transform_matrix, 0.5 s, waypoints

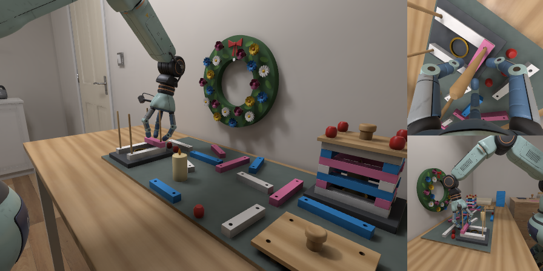R 470 160 77, -29 1 -96, 96 2 -29, 47, tips 0 -31 146, 27 16 147, -27 16 146. Base. Camera 53 -525 283, 67 70 -25, 73 -69 1
matrix: -0.016 0.958 -0.287 0.470 1.000 0.019 0.006 0.160 0.011 -0.287 -0.958 0.077; gripper: 0.047; thumb: 0.000 -0.031 0.146; index: 0.027 0.016 0.147; middle: -0.027 0.016 0.146
base: 0.000 0.000 0.000

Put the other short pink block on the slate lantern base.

matrix: 0.088 0.969 -0.231 0.486 0.996 -0.083 0.031 0.145 0.011 -0.233 -0.972 0.180; thumb: 0.000 -0.031 0.147; index: 0.028 0.016 0.146
